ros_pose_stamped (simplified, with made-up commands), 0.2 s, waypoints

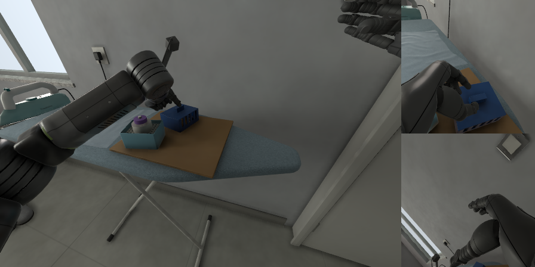R 555 -214 1202, 31 94 11, 88 -33 35, 96, tips 15 -12 123, 21 106 124, 4 106 125, -13 107 122, -28 104 102. L 736 145 983, 60 -37 -71, -52 -86 0, 17, tips 15 -24 125, 15 -69 126, 6 -43 74, -10 -40 66, -21 -39 59. Camera 251 7 1177, 83 8 -55, 8 -100 -3
right_pose: {position: {x: 0.5546, y: -0.2141, z: 1.2018}, orientation: {x: -0.462, y: -0.480, z: -0.672, w: 0.323}}
right_gripper: {position: 0.0960}
right_thumb: {thumb_x: 0.0149, thumb_y: -0.0120, thumb_z: 0.1231}
right_index: {index_x: 0.0211, index_y: 0.1056, index_z: 0.1242}
right_middle: {middle_x: 0.0039, middle_y: 0.1063, middle_z: 0.1253}
right_ring: {ring_x: -0.0126, ring_y: 0.1067, ring_z: 0.1216}
right_little: {little_x: -0.0281, little_y: 0.1043, little_z: 0.1022}
left_pose: {position: {x: 0.7356, y: 0.1450, z: 0.9830}, orientation: {x: 0.891, y: -0.247, z: 0.366, w: 0.103}}
left_gripper: {position: 0.0167}
left_thumb: {thumb_x: 0.0149, thumb_y: -0.0243, thumb_z: 0.1247}
left_index: {index_x: 0.0155, index_y: -0.0687, index_z: 0.1257}
left_middle: {middle_x: 0.0058, middle_y: -0.0433, middle_z: 0.0744}
left_ring: {ring_x: -0.0097, ring_y: -0.0401, ring_z: 0.0662}
left_little: {little_x: -0.0213, little_y: -0.0392, little_z: 0.0595}

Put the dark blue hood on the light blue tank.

right_pose: {position: {x: 0.5546, y: -0.2138, z: 1.2019}, orientation: {x: -0.462, y: -0.480, z: -0.672, w: 0.323}}
left_pose: {position: {x: 0.7403, y: 0.1430, z: 0.9770}, orientation: {x: 0.890, y: -0.248, z: 0.370, w: 0.102}}
left_gripper: {position: 0.0160}
left_thumb: {thumb_x: 0.0150, thumb_y: -0.0258, thumb_z: 0.1247}
left_index: {index_x: 0.0149, index_y: -0.0673, index_z: 0.1257}
left_middle: {middle_x: 0.0057, middle_y: -0.0433, middle_z: 0.0746}
left_ring: {ring_x: -0.0098, ring_y: -0.0402, ring_z: 0.0668}
left_little: {little_x: -0.0215, little_y: -0.0393, little_z: 0.0589}
